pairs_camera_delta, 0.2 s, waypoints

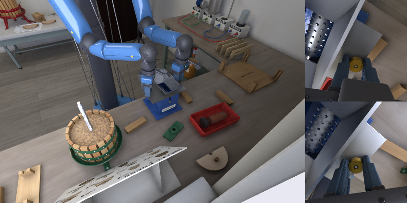R -21 -49 815, -2 67 74, -20 72 -66, 26. L 140 -113 879, -2 68 74, 67 -54 51, 26. Base. Camera 718, 2 -68 -74

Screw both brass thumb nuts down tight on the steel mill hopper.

R: position x=+0 y=-1 z=+0 rotation rx=+0.0 ry=+0.4 rz=+0.5 grip=+11 | L: position x=+0 y=+0 z=+0 rotation rx=+0.0 ry=+0.4 rz=+0.4 grip=+11 | base forward=+0 left=+0 turn_left=+0.0
